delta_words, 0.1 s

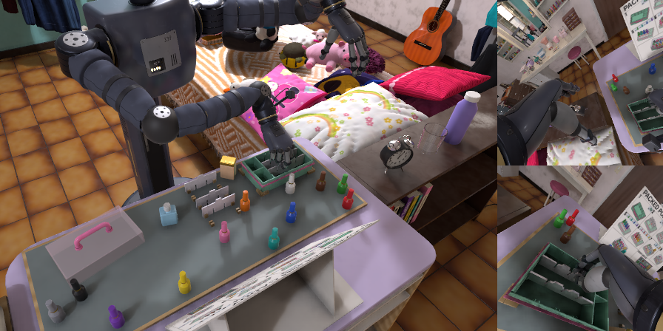R 124 771 841, 6 100 -6, 53 -8 -85, 0, tips 15 39 124, 24 53 125, 6 54 126, -10 43 56, -22 42 51. L 264 492 948, 0 100 0, -67 0 74, 96, tips 15 12 123, 21 -106 124, 4 -106 125, -13 -107 122, -28 -104 102. Base. Camera 831, 2 68 73, 100 -3 0

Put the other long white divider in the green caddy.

R down 3 tipaway 0t501508497i499496499m500497499r500499500l500500500 L right 0 B500500500
